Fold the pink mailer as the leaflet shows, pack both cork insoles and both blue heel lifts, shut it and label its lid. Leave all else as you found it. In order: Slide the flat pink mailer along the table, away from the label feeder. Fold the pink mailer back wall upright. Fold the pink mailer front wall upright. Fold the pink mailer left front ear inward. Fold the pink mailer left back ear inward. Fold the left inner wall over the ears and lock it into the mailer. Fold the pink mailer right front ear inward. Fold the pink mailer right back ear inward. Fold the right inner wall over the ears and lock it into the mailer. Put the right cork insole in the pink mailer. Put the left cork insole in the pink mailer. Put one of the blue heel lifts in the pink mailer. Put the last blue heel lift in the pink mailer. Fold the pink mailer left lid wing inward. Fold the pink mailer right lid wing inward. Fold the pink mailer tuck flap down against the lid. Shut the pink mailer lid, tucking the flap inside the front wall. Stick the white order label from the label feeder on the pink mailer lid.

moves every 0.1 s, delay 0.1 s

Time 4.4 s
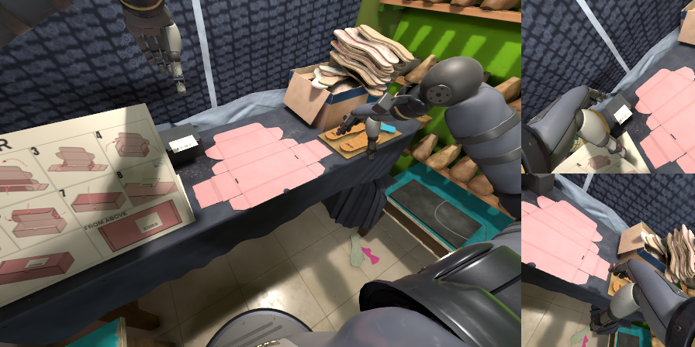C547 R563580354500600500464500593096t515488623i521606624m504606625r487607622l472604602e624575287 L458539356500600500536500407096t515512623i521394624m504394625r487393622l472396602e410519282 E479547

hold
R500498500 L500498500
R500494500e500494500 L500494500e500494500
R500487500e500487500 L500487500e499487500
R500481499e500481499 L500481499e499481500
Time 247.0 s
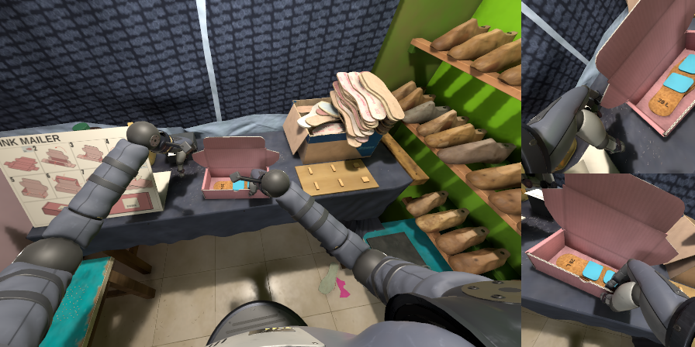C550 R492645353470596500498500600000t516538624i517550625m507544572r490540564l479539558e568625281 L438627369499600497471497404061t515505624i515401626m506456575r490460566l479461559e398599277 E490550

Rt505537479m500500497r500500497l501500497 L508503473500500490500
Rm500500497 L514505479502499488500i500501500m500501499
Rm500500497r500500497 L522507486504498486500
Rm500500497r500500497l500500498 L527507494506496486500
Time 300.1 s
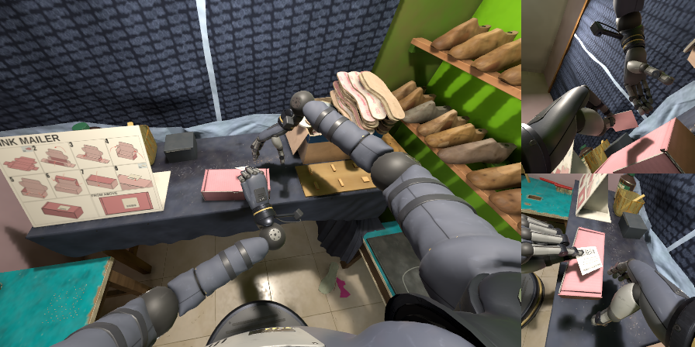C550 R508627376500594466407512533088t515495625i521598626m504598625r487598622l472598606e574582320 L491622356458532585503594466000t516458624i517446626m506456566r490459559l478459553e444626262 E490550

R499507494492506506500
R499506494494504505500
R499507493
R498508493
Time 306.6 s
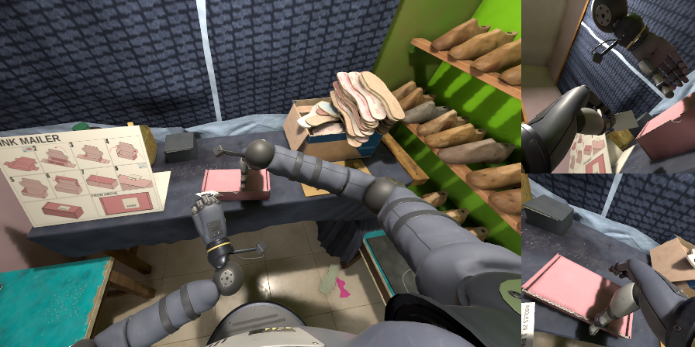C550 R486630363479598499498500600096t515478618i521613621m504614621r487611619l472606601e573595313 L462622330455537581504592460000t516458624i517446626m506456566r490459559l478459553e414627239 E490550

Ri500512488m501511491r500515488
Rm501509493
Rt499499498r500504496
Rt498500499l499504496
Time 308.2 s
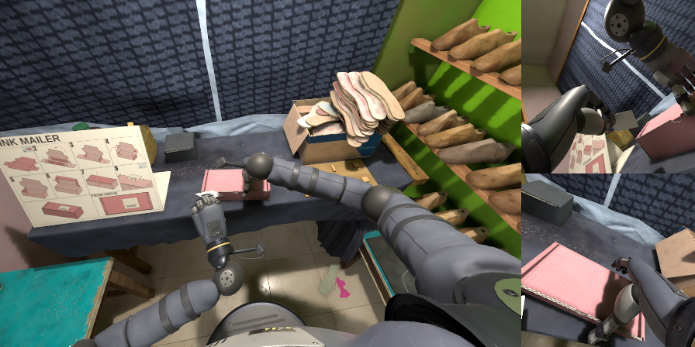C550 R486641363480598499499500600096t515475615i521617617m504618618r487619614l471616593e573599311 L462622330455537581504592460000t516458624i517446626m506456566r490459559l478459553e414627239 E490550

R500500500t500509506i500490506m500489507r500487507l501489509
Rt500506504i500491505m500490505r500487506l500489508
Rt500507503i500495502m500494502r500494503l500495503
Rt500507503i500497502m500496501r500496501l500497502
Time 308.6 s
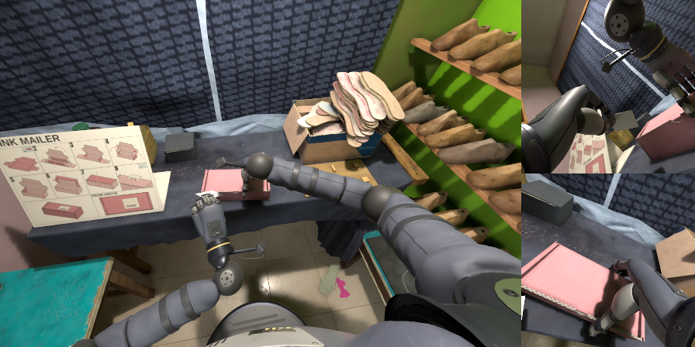C550 R486641363480598499499500600096t515485622i521606624m504606625r487606621l472605602e573599311 L462622330455537581504592460000t516458624i517446626m506456566r490459559l478459553e414627239 E490550

Rt500503501i500501500m500498501r500495500l500496502
Rt501507502i500498500m500497500
Rt501513504i500495502m500496501r500499500
Rt500517505i500494502r500498501l500505497
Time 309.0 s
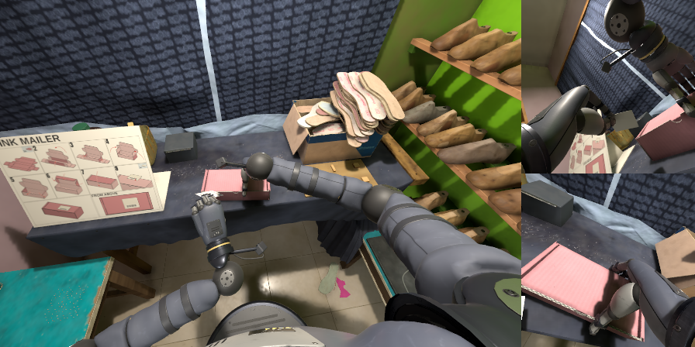C550 R486641363480598499499500600096t515484621i521606624m504605625r487604621l472602603e573599311 L462622330455537581504592460000t516458624i517446626m506456566r490459559l478459553e414627239 E490550

Rr500497501
Rt500514504
Rm500495500
hold
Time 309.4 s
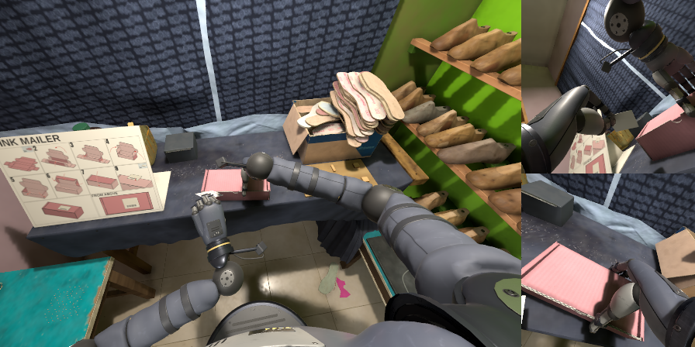C550 R486641363479598499499501600096t515486622i521606624m504605626r487605621l472607601e573599311 L462622330455537581504592460000t516458624i517446626m506456566r490459559l478459553e414627239 E490550

Rr501497501
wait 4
R498501501500502500500
R496501502500505500500 Lt500495498
R493501504500508500500
R491501505500510500500
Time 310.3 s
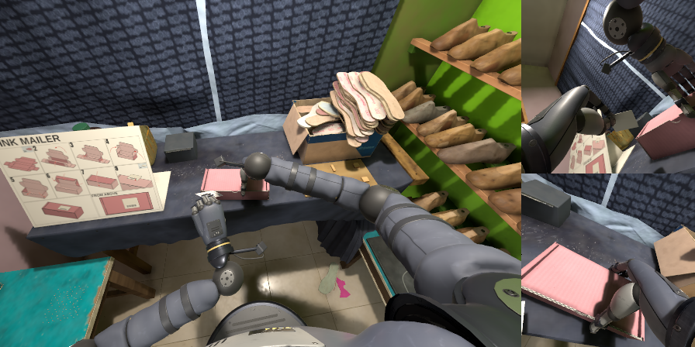C550 R485641364479598500505501600096t514486622i521606624m504605625r488605621l472607600e570600311 L462622330455537581504592460000t516458624i517447626m506456566r490459559l478459553e414627239 E490550

R490501505501512500500
R490501505501513500500
R490501505500513500500
R490501505500513500500
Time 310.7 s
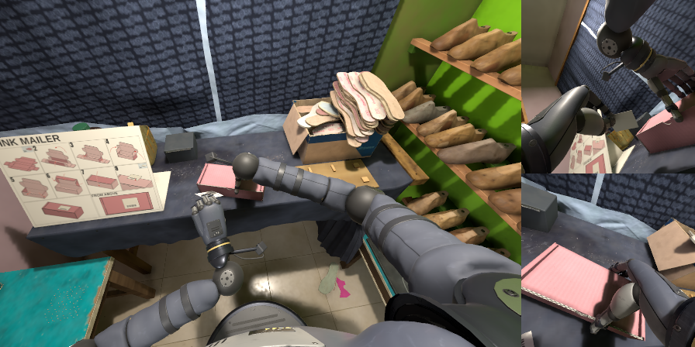C550 R482641366480598504520500598096t514486622i521606624m505605625r488605621l472607600e564601312 L462622330455537581504592460000t516458624i517447626m506456566r490459559l478459553e414627239 E490550

R490501505500514500500
R490501505500514499500t503514504r499497501
R491501504500514499500e476498502
R491501503501514500500e478497501
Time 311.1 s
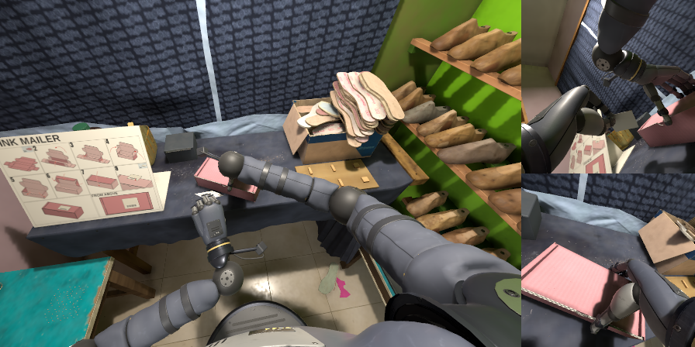C550 R477641368481598508540501592096t513486622i522606624m505605625r487605621l472607600e552601312 L462621330455537581504592460000t516458624i517447626m506456566r490459559l478459553e414627239 E490550

R493502502501514500500t504514504i499495502
R494501501500513500500
R494501500500513500500
R494502500500512500500
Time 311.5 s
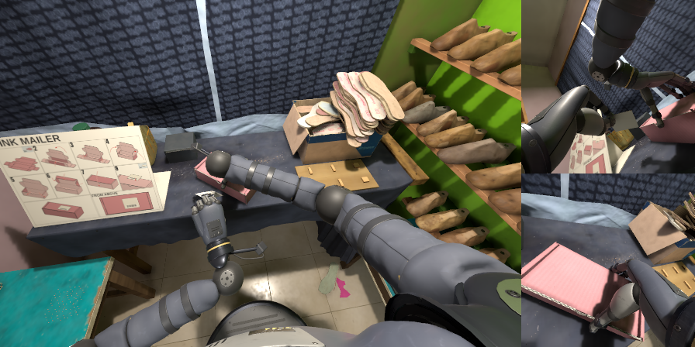C550 R475641369483598511554500584096t515486623i521606624m504605625r487605622l472607600e546600312 L462622330455537581504592460000t516458624i517447626m506456566r490459559l478459553e414627239 E490550

R496502500500510500500
R497502500500507499500
hold
R499502501500502500500
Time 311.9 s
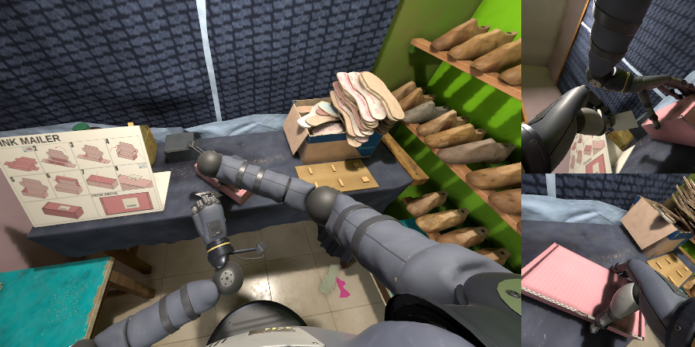C550 R474641369485598513564500577096t514486622i521606624m505605625r487605622l472607600e539600311 L462622330455537581504592460000t516458624i517447626m506456566r490459559l478459553e414627239 E490550

hold
R500502500
hold
R500500501500500500500
hold
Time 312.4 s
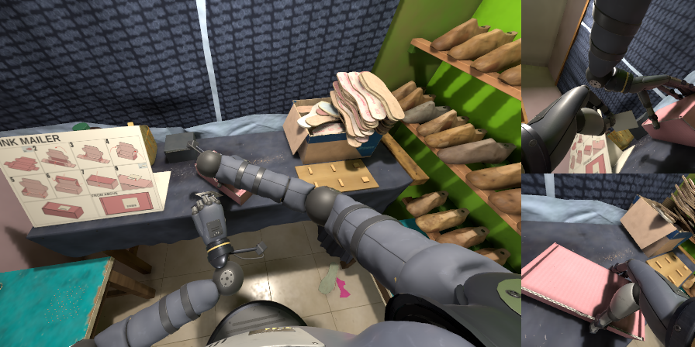C550 R474641369484598514564500577096t515486622i521606624m504605625r487605622l472607600e539600311 L462622330455537581504592460000t516458624i517447626m506456566r490459559l478459553e414627239 E490550

hold
hold
R500500500500500500500
hold
Rt500513503m500497500r501498501
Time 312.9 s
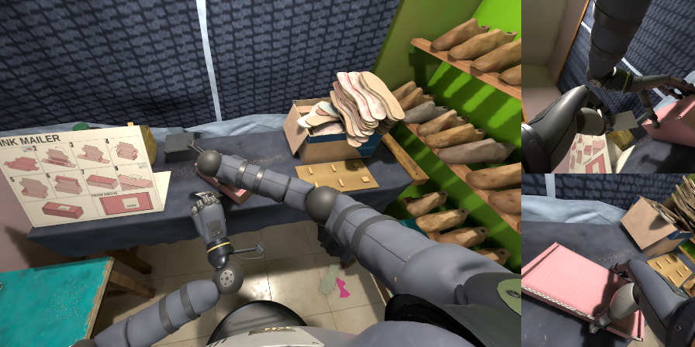C550 R474641369484598513564500577096t516486622i521606624m504604625r487604622l472607600e539600311 L462622330455537581504592460000t516458624i517447626m506456566r490459559l478459553e414627239 E490550

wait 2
Rt500506502i500498501m500498501r500499500
Rt500499500i500501500m500500501r499500500
Rt500498499i500502499m500502500r500502500l500502499
Rt500497498i500503498m500503499r500503499l500503498
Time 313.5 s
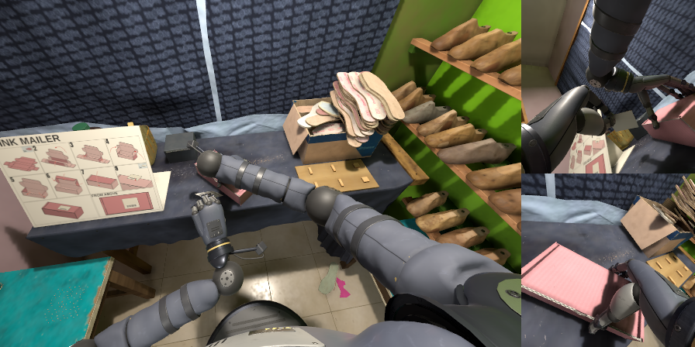C550 R474641369484598514564500577096t516484622i521607624m504605626r487605622l472607600e539600311 L462622330455537581504592460000t516458624i517447626m506456566r490459559l478459553e414627239 E490550

Rt500496498i500506497m500504498r500504498l500504497
Rt500493495i500510494m500510494r500508495l500507494
Rt500495497i500512493m500509495r500509495l500506495
Rt499497498i500512493l500504497
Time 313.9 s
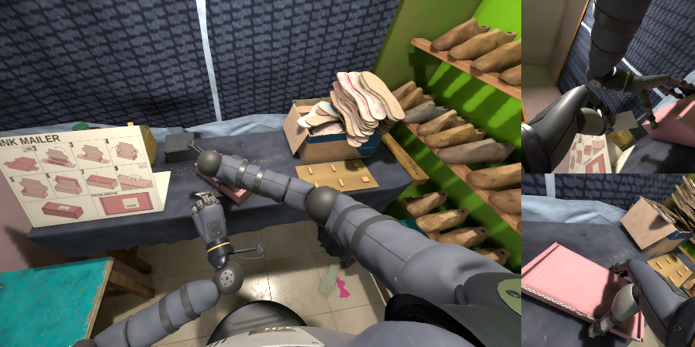C550 R474641369484598513564500577096t516478618i521612622m504614621r487613618l472612597e539600311 L462622330455537581504592460000t516458624i517447626m506456566r490459559l478459553e414627239 E490550

Rt500499499i500508495
Ri500505497r500502499l499501499
R500496500500501500500t500500499
R500490500t499500500
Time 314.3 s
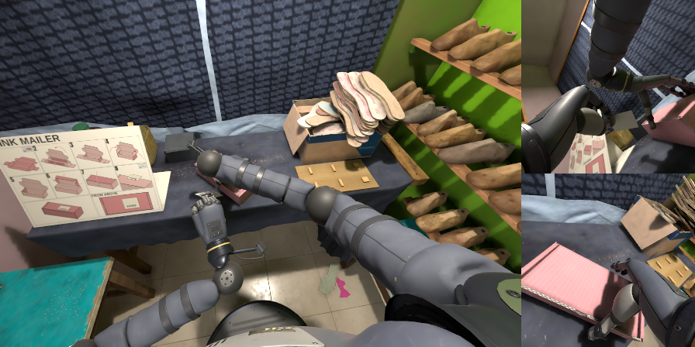C550 R474640369484598513564500577096t516478617i521616620m504616620r487617616l472612597e539600311 L462622330455537581504592460000t516458624i517447626m506456566r490459559l478459553e414627239 E490550

R499485500
R500483500
R500487499
R500494500
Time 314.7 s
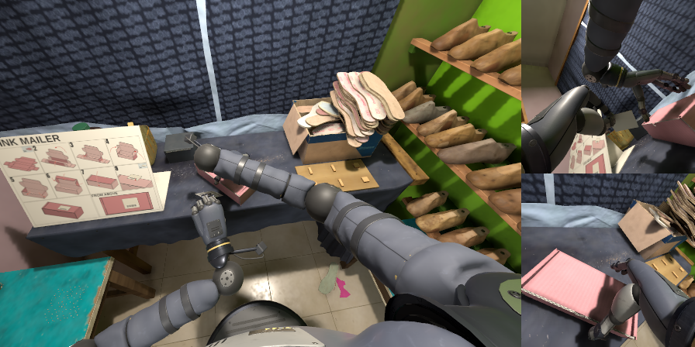C550 R474635369484598514564500576096t515478617i521616620m504616620r487617616l472611597e539598312 L462622330455537581504592460000t516458624i517447626m506456566r490459559l478459553e414627239 E490550

hold
hold
R501499500i500500499m500499500r501498501l499501499
R502494503499495500500t500508505i500482506m500491506r501490506l500487508
R504490506498489499500t500512506i500479505m500488505r500487506l500485509
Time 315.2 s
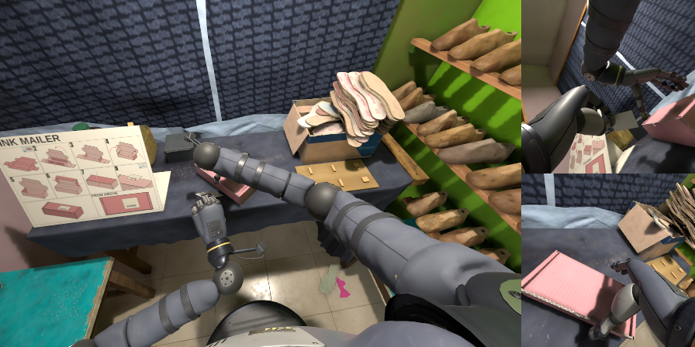C550 R474634369484598513564500577096t515478617i521614621m504616620r487616616l472610598e540598313 L462622330455538581504592460000t516458624i517447626m506456566r490459559l478459553e414627239 E490550

R506487508497484499500m500488504r500487504
R507488508496480499500t501513503i501492499m500488501r500487501l500495502
R506491508496478499500t500510502m500488501r500488500l500497501
R503496507496476499500i500497500m500488501r500490500e520491508
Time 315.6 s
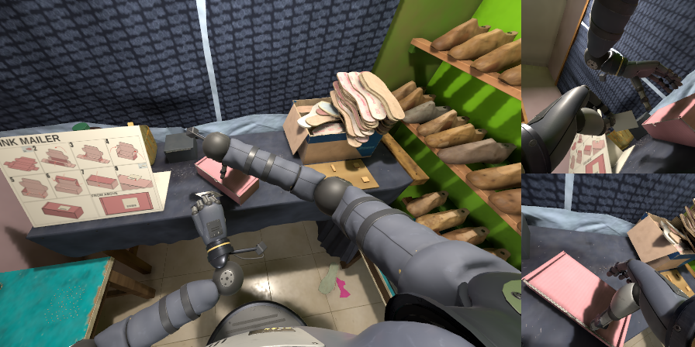C550 R476629372484598506546503589093t515490624i521593625m504602625r488601622l473595607e546596315 L462622330455538581504592460000t516458624i517447626m506456566r490459559l478459553e414627239 E490550

R501498505496474498500t500505500m500494500r500495500l499500500
R500498505496472497500t500504500m500496500r500497500
R499498504497470497500t500504500
R500498504497469496500t500501500m500499500 L500500501
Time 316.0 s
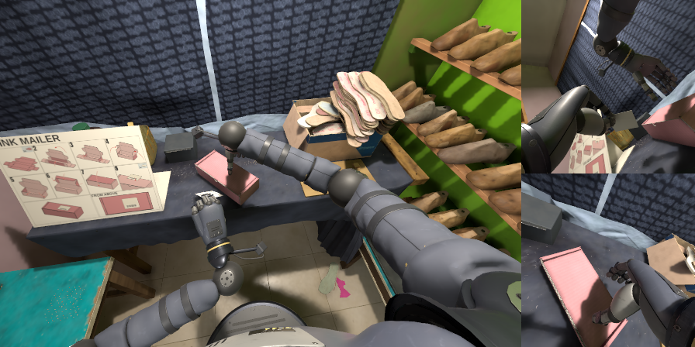C550 R477628374488599492504508600076t515500625i521590625m504591625r488592622l473590609e555591318 L462622330455537581504592460000t516458624i517447626m506456566r490459559l478459553e414627239 E490550

R500497505498467495500t500504500i500497500m500498500 L501500504
R501497506498466495500t500502500i501500500m499500500 L503501508500499500500
R502498506498466495500t500504500i500498500m500499500 L506501515501497500500
R502497507499466495500t500501500i500501500m500501500 L508502521502496500500
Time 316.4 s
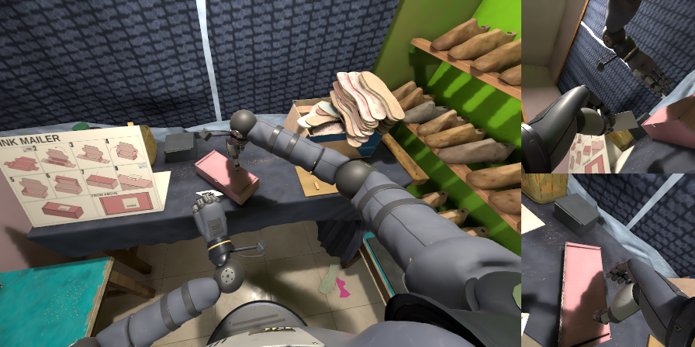C550 R477627376501599486457514589072t515503625i521589625m504590625r488591622l473590609e557586321 L463622332454537581505592460000t516458624i517447626m506456566r490459559l478459553e417628242 E490550

R503497509500467495500i500501500 L510502527503496500500
R503497509501468495500t500499500 L511503530503496500500
R502497510502469496500 L512503533502496500500
R503497510502470496500 L513503534502495501500
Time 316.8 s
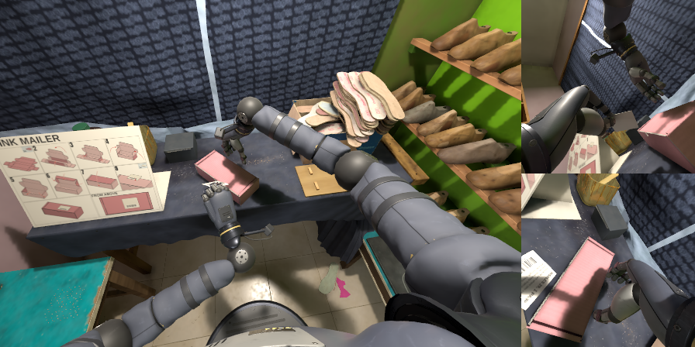C550 R479625380515598489422518559072t515504625i521590625m504591625r488591622l473590609e553581323 L467623344449534579507593464000t516458624i517447626m506456566r490459559l478459553e428628251 E490550

R503497511502473496500 L513503533503495501500
R502497511502477497500 L512503531503495501500
R501498509502480498500 L511503528502496500500
R501498508502484498500 L509502524501497500500e520490523
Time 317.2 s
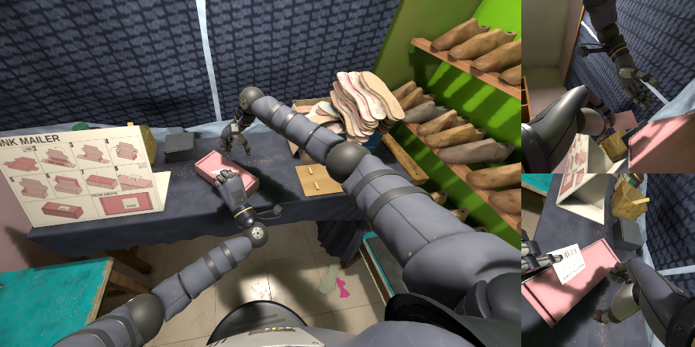C550 R480624384521598498407521530072t515503625i521590625m504591625r488591622l473590609e548577324 L471624356443530577508595469000t516458624i517447626m506456566r490459559l478459553e438626260 E490550

R500499505501489498500 L507501517501498500500e512491519
R500499504501493499500 L504501511501499500500e507493513
L502500505e503496507
hold
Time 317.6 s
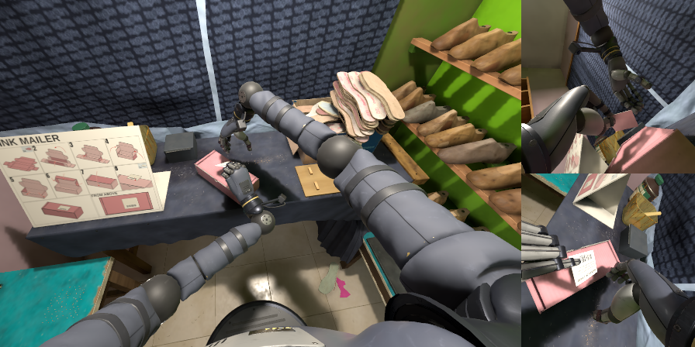C550 R480624387523597504403523513072t515503625i521590625m504591625r488591622l473590609e543573325 L474625365440528575509595471000t516458624i517447626m506456566r490459559l478459553e445622268 E490550

R500500499500500500500
hold
R500500500 L500501500
R500501500 L500503500
L500506500e499498504
